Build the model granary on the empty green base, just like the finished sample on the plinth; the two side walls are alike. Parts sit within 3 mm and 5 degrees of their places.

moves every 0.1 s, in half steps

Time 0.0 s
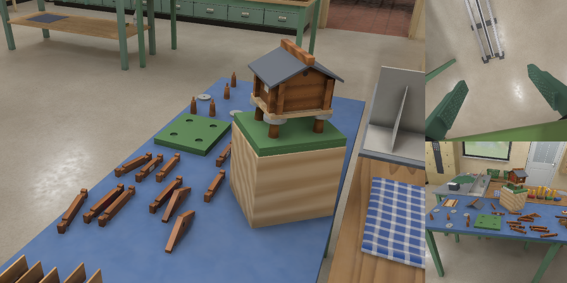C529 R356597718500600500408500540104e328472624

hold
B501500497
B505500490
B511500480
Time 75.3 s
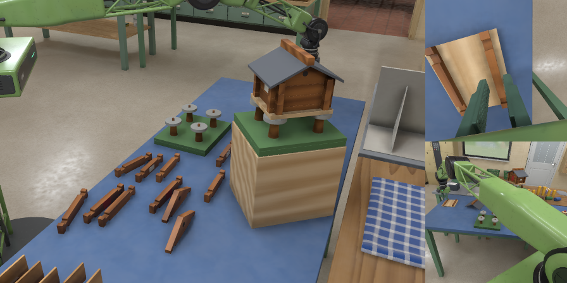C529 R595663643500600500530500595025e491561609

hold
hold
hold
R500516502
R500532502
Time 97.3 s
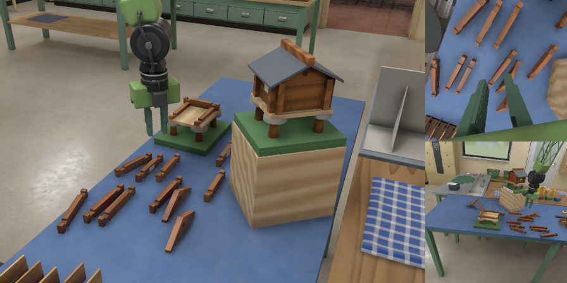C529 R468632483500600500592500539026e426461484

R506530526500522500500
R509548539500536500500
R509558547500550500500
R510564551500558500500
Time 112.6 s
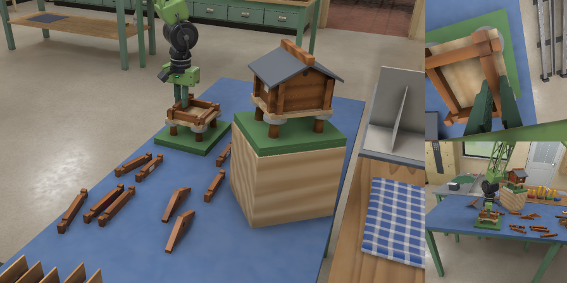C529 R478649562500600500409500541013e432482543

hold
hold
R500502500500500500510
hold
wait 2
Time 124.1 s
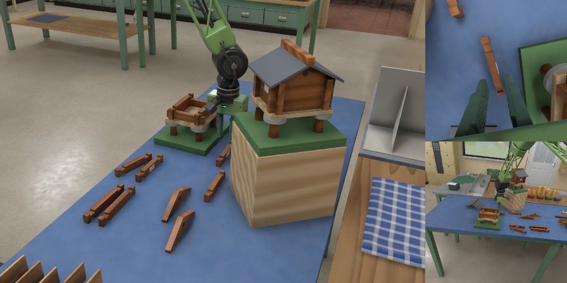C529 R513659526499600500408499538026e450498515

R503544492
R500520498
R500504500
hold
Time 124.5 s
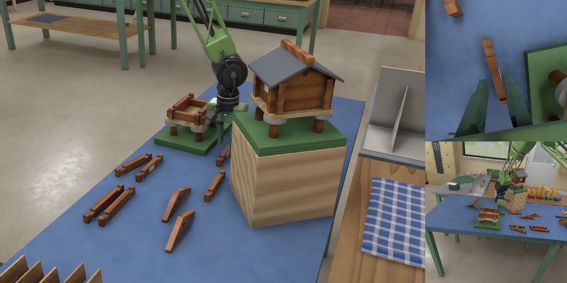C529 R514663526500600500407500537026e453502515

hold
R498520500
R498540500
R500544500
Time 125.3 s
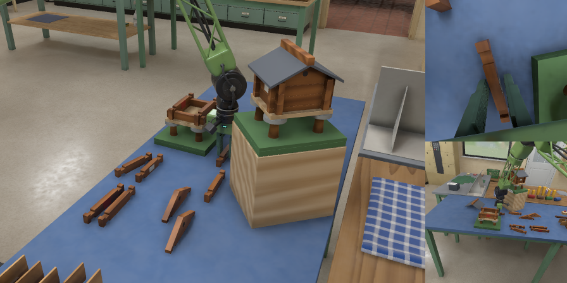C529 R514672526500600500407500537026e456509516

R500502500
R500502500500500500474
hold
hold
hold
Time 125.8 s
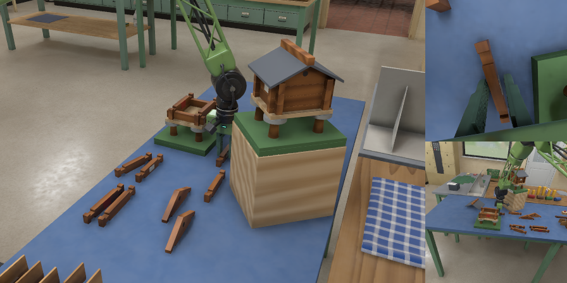C529 R513673526500600500407500537026e456509516

hold
hold
hold
hold
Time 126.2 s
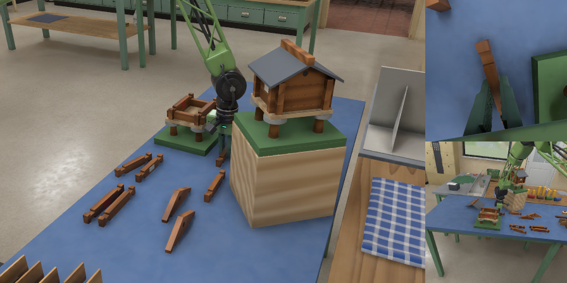C529 R513673526500600500407500537013e456509516

hold
hold
R500478500
R498452500500502500500
R494420502500504500500
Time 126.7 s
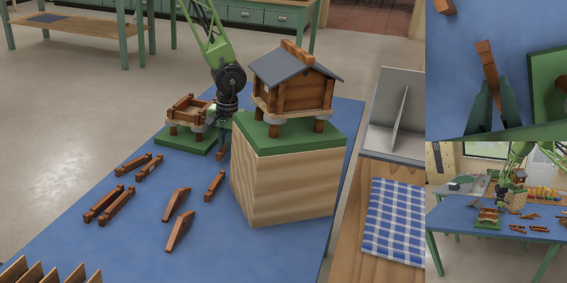C529 R513666526500600500408500538013e455505515

R488402507500510500500
R479396514500528502500
R469402520500546502500
R466420524500556500500
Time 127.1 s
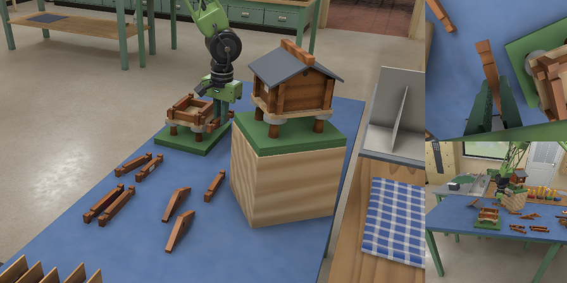C529 R508644529500600500420500560013e445488516

R462436525500560500500
R462454527500560502500
R462464527500560502500
R462470527500560502500
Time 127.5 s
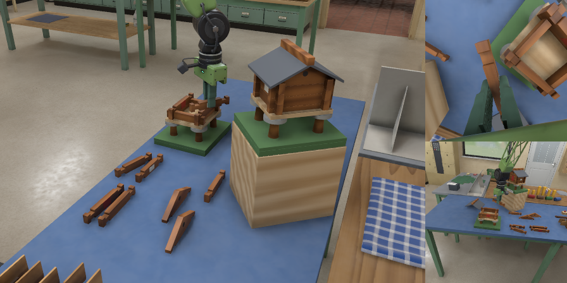C529 R500634535500600500455500589013e436477519

R460474525500560500500
R462480527500562500500
R462482527500562500500
R462486525500560500500
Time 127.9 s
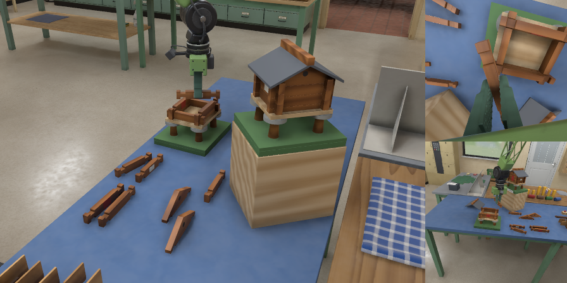C529 R491630540500600500500500600013e430471523

R462492525500558500500
R465500522500554502500
R471508520500546502500
R479520514500532500500
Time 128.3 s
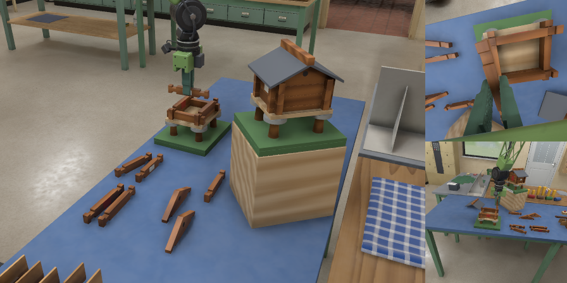C529 R484630545500600500537500593013e427468527

R485528509500516500500
R494520504502506500500
R500506502
R500498500500500500500
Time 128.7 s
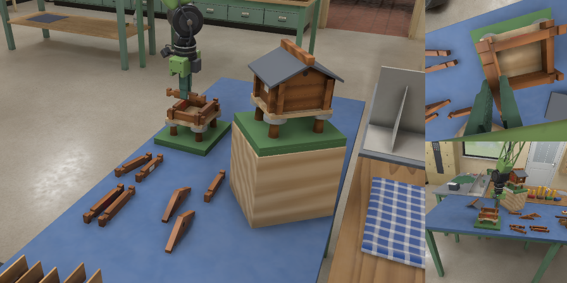C529 R482634545500600500541500591013e428470528

R500500500
hold
R500502500
R500520502500502500500
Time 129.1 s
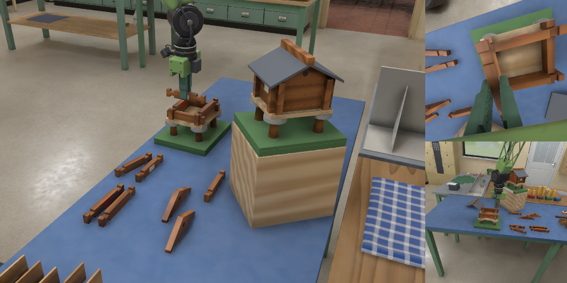C529 R482635545500600500541500591013e428470528

R498540502
R498542500
R500532500
R500520500
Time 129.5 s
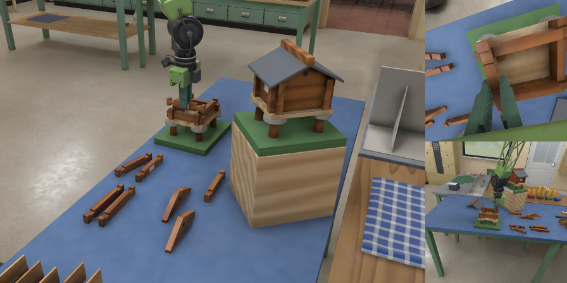C529 R482642546500600500542500591013e432476530

R500516500
R500516500
R500518500
R500514500
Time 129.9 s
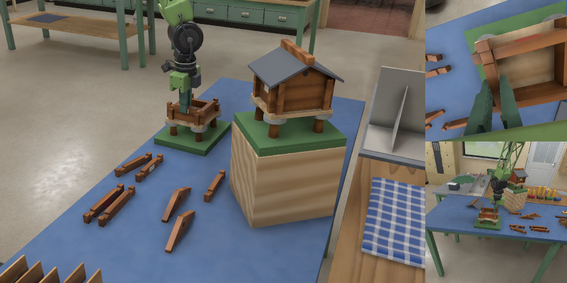C529 R482646546500600500542500591013e434479530

hold
hold
R500502500500500500510
hold
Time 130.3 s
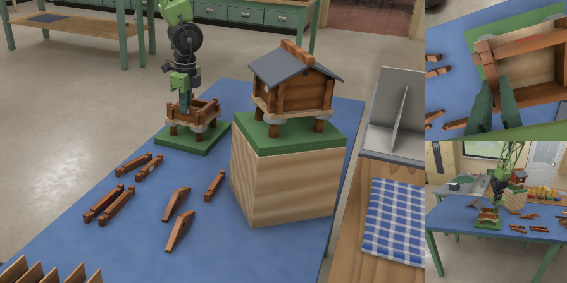C529 R482646546500600500542500591016e435479530

hold
hold
R500488498
R500466498
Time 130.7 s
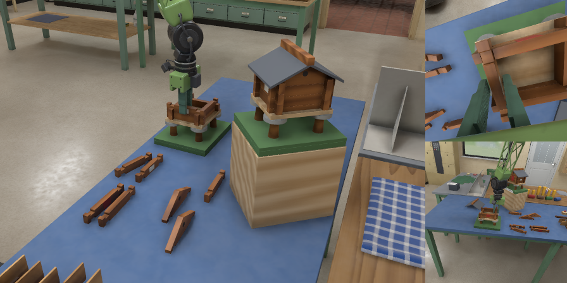C529 R482645545500600500542500591023e434478530

R493454490500508500500
R486456479500520500500
R480472465500536500500
R473488454500550500500
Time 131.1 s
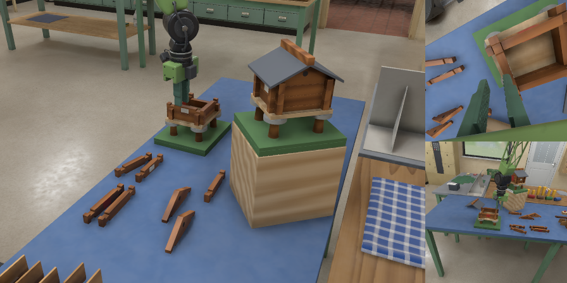C529 R479637540500600500559500580023e429471526

R470504448500558500500
R470514446500560500500
R466522444500562500503
R466528444500562500503
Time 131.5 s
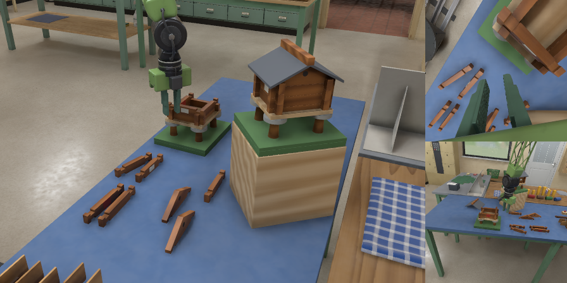C529 R472640528501600501589499545026e430469519

R468530444500562502500
R468532444498562502500
R466534444498562500500
R466538444500562500500
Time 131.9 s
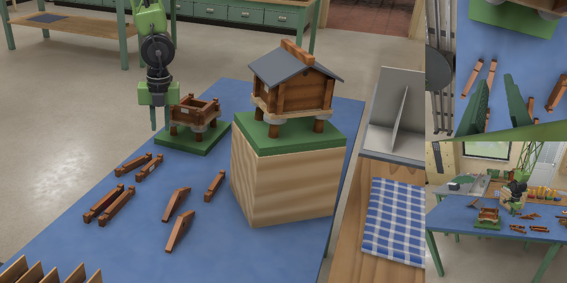C529 R465647516500600500600500500026e434472511

R468546444500562500500
R468556446500560500500
R475558458500546500500
R482556471500528500500
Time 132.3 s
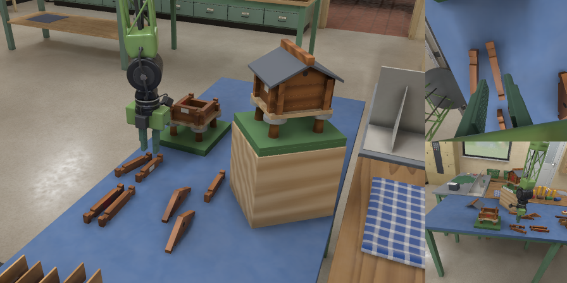C529 R459659505500600500592500462026e441480504

R493540488500512500500
R498518496
hold
R498500500
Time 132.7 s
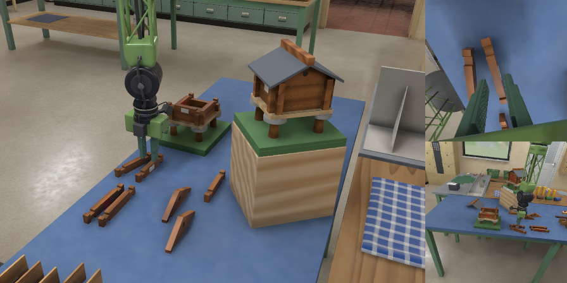C529 R459663504500600500591500459026e445485502

hold
hold
R500520500
R502540502
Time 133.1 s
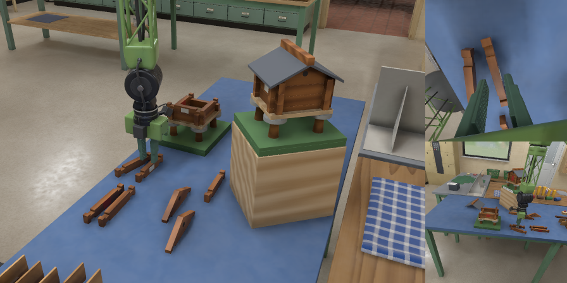C529 R459666504500600500591500459026e446486503

R502546502
R500534500
R500520500
R502512500
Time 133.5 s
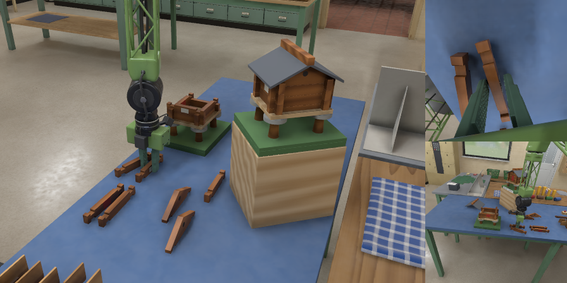C529 R459672504500600500591500459026e450494503

hold
R500502500500500500500
hold
R500500500500500500474
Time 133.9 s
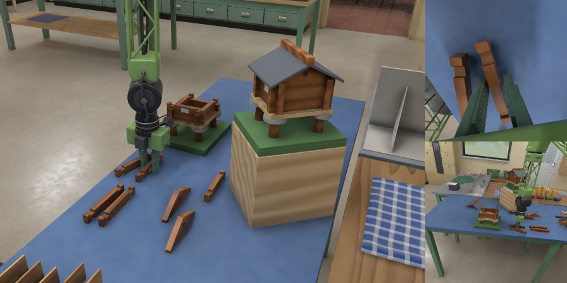C529 R459673504500600500591500459026e450494503

hold
hold
hold
hold
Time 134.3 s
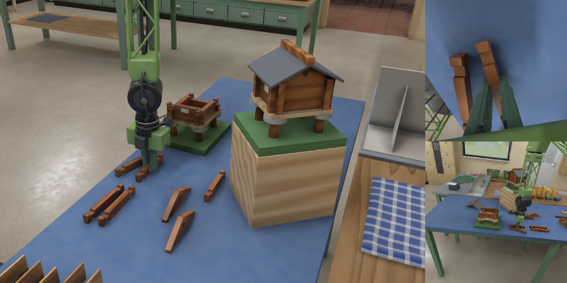C529 R459673504500600500591500459013e450494503

hold
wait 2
R500476500
R500448500
R500416502
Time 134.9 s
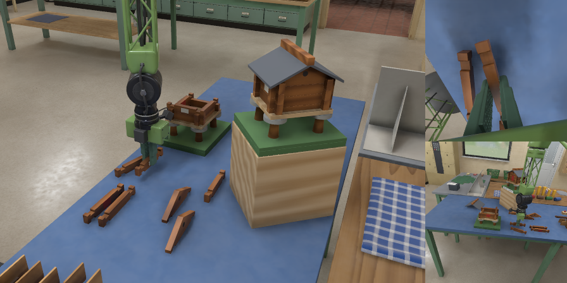C529 R459665504500600500591500459013e447489503

R502398506500498500500
R509388519500490500500
R519394537500476502500
R532412558500460502500
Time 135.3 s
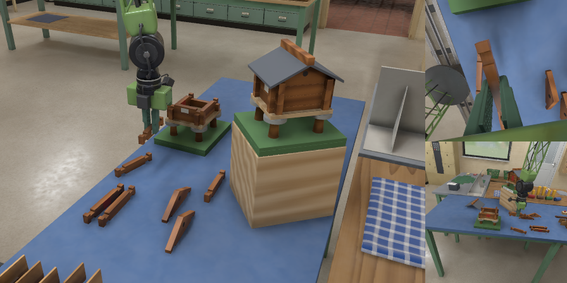C529 R462642510500600500596500471013e433469505

R543428575500448500500
R548448587500442500500
R550464591500438500500
R550480591500436500500
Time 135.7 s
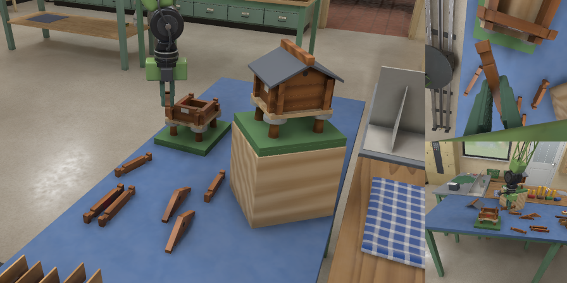C529 R472632529500600500599500516013e425463516

R550488591500436500500
R551494593502436500500
R551496593502438500500
R550496591502438500500
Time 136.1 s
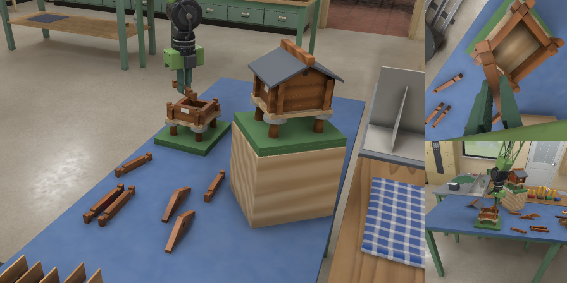C529 R483630549499600500580501560013e426468529

R550496591500438500500
R548502587500440498500
R544508579502444498500
R532520558502460500500
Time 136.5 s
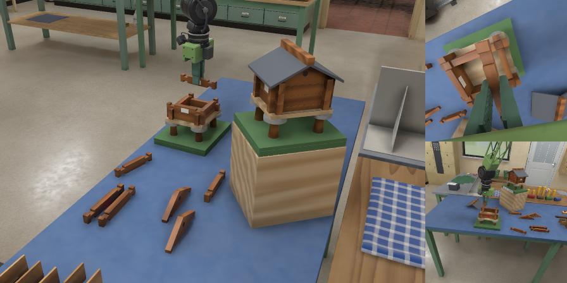C529 R492631567500600500548500588013e428475540

R520526535500478500500
R509518515500490500500
R502506506
hold
